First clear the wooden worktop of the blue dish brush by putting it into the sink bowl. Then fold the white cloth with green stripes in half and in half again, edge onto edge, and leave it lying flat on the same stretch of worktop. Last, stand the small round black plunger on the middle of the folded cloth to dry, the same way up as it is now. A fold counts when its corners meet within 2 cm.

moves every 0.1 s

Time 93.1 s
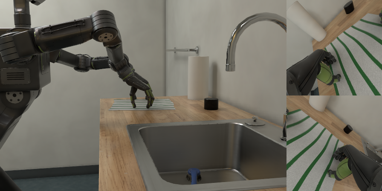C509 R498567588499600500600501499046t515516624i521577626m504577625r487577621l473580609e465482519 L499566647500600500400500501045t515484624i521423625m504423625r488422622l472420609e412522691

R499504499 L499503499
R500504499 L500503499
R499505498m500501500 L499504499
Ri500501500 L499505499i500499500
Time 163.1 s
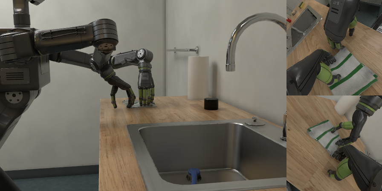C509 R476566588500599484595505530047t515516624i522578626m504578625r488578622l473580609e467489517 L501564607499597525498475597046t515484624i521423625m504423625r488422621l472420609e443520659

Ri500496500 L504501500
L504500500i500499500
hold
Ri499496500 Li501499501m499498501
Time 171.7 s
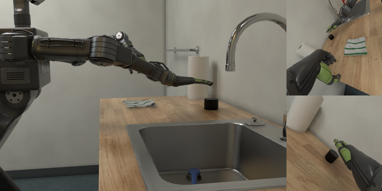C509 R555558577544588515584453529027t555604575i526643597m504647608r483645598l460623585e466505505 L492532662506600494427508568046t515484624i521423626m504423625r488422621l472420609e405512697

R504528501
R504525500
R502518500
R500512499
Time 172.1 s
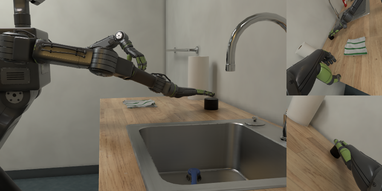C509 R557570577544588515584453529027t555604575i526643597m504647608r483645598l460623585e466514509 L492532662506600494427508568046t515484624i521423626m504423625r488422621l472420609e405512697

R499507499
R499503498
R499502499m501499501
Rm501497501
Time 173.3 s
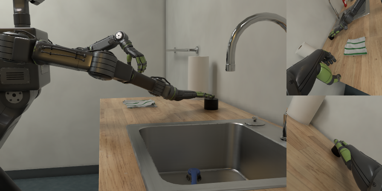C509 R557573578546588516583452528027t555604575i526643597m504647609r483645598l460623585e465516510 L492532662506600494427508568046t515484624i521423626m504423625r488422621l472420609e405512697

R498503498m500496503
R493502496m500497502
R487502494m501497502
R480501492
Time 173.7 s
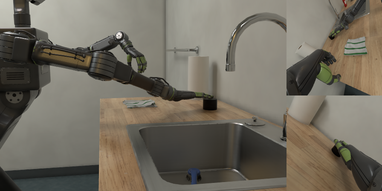C509 R555573577545588516583452529027t555604575i526643597m504648607r483645598l460623585e465517507 L492532662506600494427508568046t515484624i521423626m504423625r488422621l472420609e405512697

R474501490m501494504
R472501489m501492506
R473502490m500491508
R478503492m499491509
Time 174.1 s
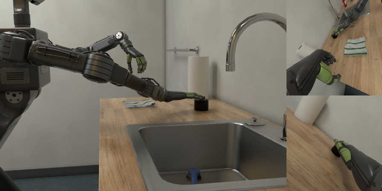C509 R544573573546588516583452528027t555604575i526643597m505647607r483645598l460623585e463518496 L492532662506600494427508568046t515484624i521423626m504423625r488422621l472420609e405512697

R485503494m499493507
R492502496m499493508
Rm499491508
Rm499490509
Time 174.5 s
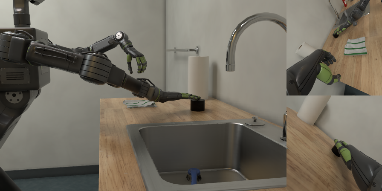C509 R541573572546587516583451529027t555604575i526643597m504648608r483645598l460623585e462518493 L492532662506600494427508568046t515484624i521423626m504423625r488422621l472420609e405512697

R499502498499501502500m500493506
R499503498m500495504
Rm501498501
R499498499500500500500m501499499
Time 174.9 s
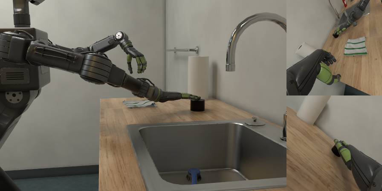C509 R541573572546588515583452528027t555604575i526643597m504649607r483645598l460623585e462518494 L492532662506600494427508568046t515484624i521423626m504423625r488422621l472420609e405512697

R499490499500500501500m502498500
R499481498500500502500m502496503
R501467499m500498502
R504457500500500501500m499500501e505471500
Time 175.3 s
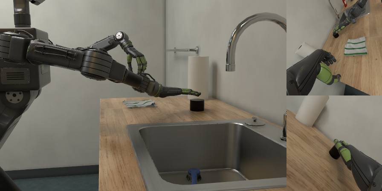C509 R541566572545588515584453528026t555604575i526643597m506645609r483645598l460623585e462513492 L492532662506600494427508568046t515484624i521423626m504423625r488422621l472420609e405512697

R511454501499500503500e506464506
R518459502498501507500
R524465504497501511500
R527471505496502514500
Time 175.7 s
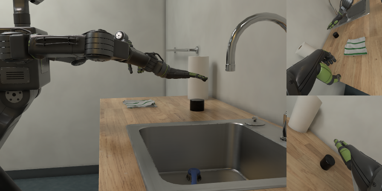C509 R548549573536593512588462529026t555604575i527643597m505646608r483645598l460623585e465498498 L492532662506600494427508568046t515484624i521423626m504423625r488422621l472420609e405512697

R528474505496502514500
R525478504496502512500
R519484503497501509500
R513490501498501507500
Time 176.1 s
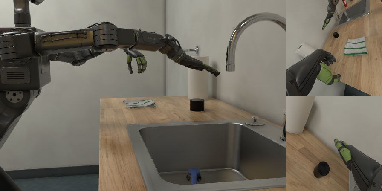C509 R559540575518598506594481528026t555604575i526643597m505646608r483645598l460623585e467493516 L492532662506600494427508568046t515484624i521423626m504423625r488422621l472420609e405512697

R506495499
R501498498500500501500
hold
hold
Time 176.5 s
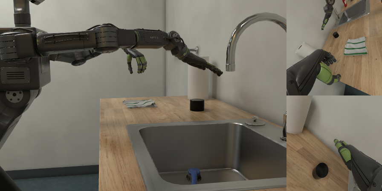C509 R561539575515599505595485528026t555604575i527643597m505646608r483645598l460623585e467493522 L492532662506600494427508568046t515484624i521423626m504423625r488422621l472420609e404512697

hold
hold
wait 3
Rt503498501i500499501
Rt517483510i498491510m499494504r500498502
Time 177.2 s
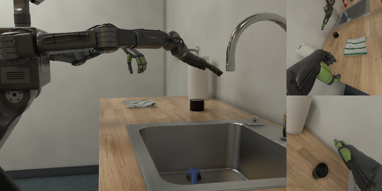C509 R561539575515599505595484528027t556604575i526643597m505646608r483645598l460623585e467493522 L492532662506600494427508568046t515484624i521423626m504423625r488422621l472420609e404512697

Rt521455528i497483516m499482511r501490509l502497504
Rt501427542i495468522m500473514r503483514l505493508
Rt459412539i497476516m500473512r504474518l509487513
Rt445429521i498483509m500478506r503480512l509486512
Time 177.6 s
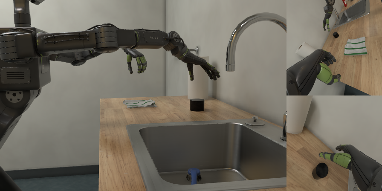C509 R561539575515599505595484528071t562531620i522614620m504619623r486626613l466615594e467493522 L492532662506600494427508568046t515484624i521423626m504423625r488422621l472420609e404512697

Rt459461505i499492504r502483508
Rt482481497r501489504l503494504
Rt490492498
Rt493500500i500498501m500499500r500496501l501499501
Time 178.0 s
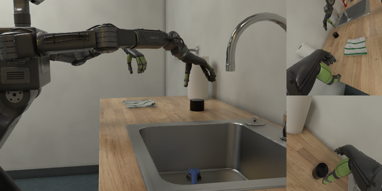C509 R561539575515599505595484528096t521490624i521606624m504607625r487609621l471605602e467493522 L492532662506600494427508568046t515484624i521423626m504423625r488422621l472420609e404512697

R497502499t496503501i500495502m500495500r500494500l501497502
R496508499t499508501i500496501
R496516499500500499500i500495501m500495500r500496500
R497523499t500504500i500499500m500495500r500496500l500497502
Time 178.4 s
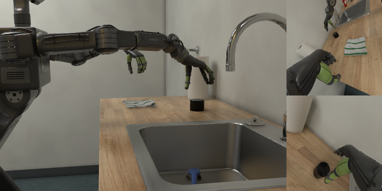C509 R560543576515599505595484528090t515495624i521598627m504601625r488602622l472602604e467495521 L492532662506600494427508568046t515484624i521423626m504423625r488422621l472420609e404512697

R497527499500500499500m500495500r500496500l500496502
R497528500m500495500r500496500
R497528499m500495500r500496500l500498501
R497527499m500495500r500496500
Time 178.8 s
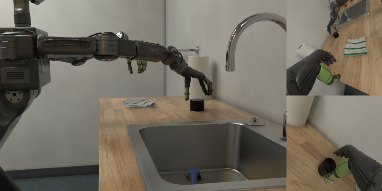C509 R560556576516599505594483528083t515498625i521595627m504595625r488596622l472598606e467501521 L492532662506600494427508568046t515484624i521423626m504423625r488422621l472420609e405512697

R498523499t500501499i500508498m500495500r500496500l500498501
R498516499t500504500m500495500r500495500l500497501
R498508499t500505500m500495500r500495500l500497501e499503505
Rt500504500m500495500r500495500l500498501
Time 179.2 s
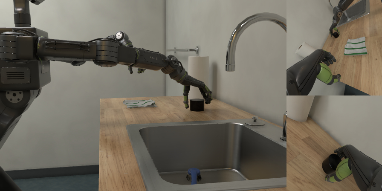C509 R559564576516599505595483528080t515500625i521603625m504588625r488590622l472594607e467505522 L492532662506600494427508568046t515484624i521423626m504423625r488422621l472420609e405512697

Rt500504500m500495500r500495500l500490502
Rt500504500i500501500m500495500r500495500
Rt499504500m500495500r500495500l500492501
Rt500504500m500495500r500495500l500495500
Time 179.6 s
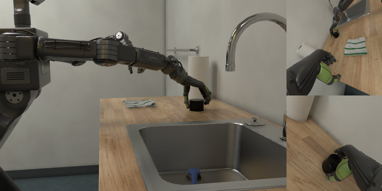C509 R559563576516599505594483528073t515505625i521603625m504582625r488584622l472584609e467505522 L492532662506600494427508568046t515484624i521423626m504423625r488422621l472420609e405512697

Rt500504500m500495500r500495500l500495500
Ri500499500m500499500r500505500l500504500
Rt500511500i500495502m500497499l500509500
Rt500520499i500492502m500495499
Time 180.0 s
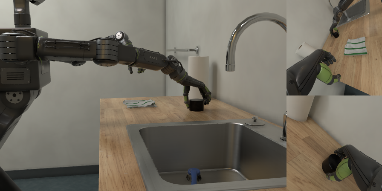C509 R559563576516599505594483528068t516508625i521599626m504582626r488586622l472587609e467505522 L492532662506600494427508568046t515484624i521423626m504423625r488422621l472420609e405512697

Rt500520498i500493501m500493498
Rt500518498i500493501m500488498r500498500l501497500
R497490499i500494500m501484497r500497500l500496500
R494477501t499517498m501482497r500497500l500497500
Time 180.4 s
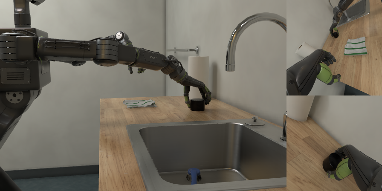C509 R559563576516599505594483528060t516513625i521591628m504585626r488585622l473586609e467504521 L492532662506600494427508568046t515484624i521423626m504423625r488422621l472420609e405512697

R492467502t499517497
R491466502t499518497i500499500r500499500
R493475501
R496488500
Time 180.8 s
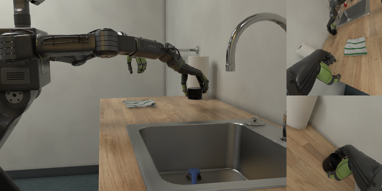C509 R557550577517599505594483528059t516512625i521589627m504584626r488584622l472585609e467497518 L492532662506600494427508568046t515484624i521423626m504423625r488422621l472420609e405512697

hold
hold
R497499500
R489498504
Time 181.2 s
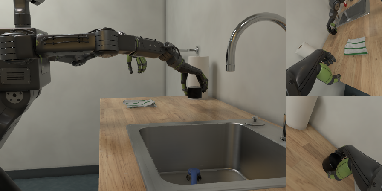C509 R557550578516599505594483528059t516512625i521589627m504584626r488584622l472585609e467497518 L492532662506600494427508568046t515484624i521423626m504423625r488422621l472420609e405512697

R479497510
R467497517t498518497e499486493
R457497523
R453497525
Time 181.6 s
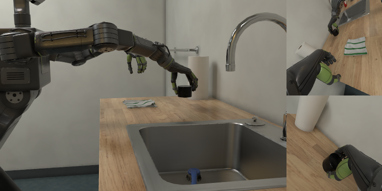C509 R544549585517598505594483528059t516512624i521589627m504584626r488584622l472585609e467491514 L492532662506600494427508568046t515484624i521423626m504423625r488422621l472420609e405512697

R453497526501500500500
R454497526
R454497526e499491511
R454497526e499491516
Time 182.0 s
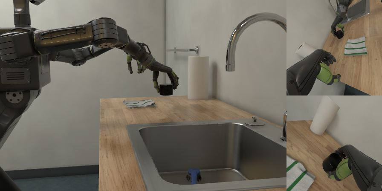C509 R525548597517598505594482528059t515512624i521589627m504584626r488584622l472585609e467488515 L492532662506600494427508568046t515484624i521423626m504423625r488422621l472420609e405512697

R454497526e498491517
R454498526
R455501524
R463510520
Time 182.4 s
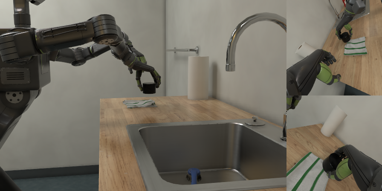C509 R505548608518598505594482527059t515512624i521589627m504584626r488584622l472585609e466485523 L492532662506600494427508568046t515484624i521423626m504423625r488422621l472420609e405512697

R473521514
R485524507
R493520502t498519497e500509509
R498511499e500505505
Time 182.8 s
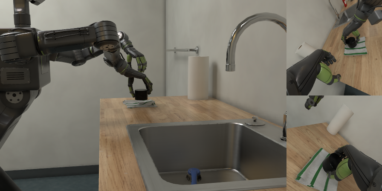C509 R498557612517598505594482528059t515512624i521589627m504584626r488584622l472585609e466490528 L492532662506600494427508568046t515484624i521423626m504423625r488422621l472420609e405512697

hold
R499499499
hold
hold
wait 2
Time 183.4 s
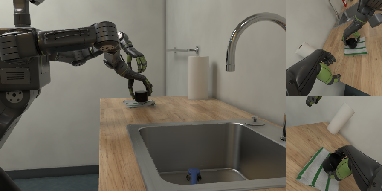C509 R498558613517598505594482528059t515512624i521589627m504584626r488584622l472585609e466490529 L492532662506600494427508568046t515484624i521423626m504423625r488422621l472420609e405512697

R500499498
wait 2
R499498499
hold
R499499499
R499502499
R499505499
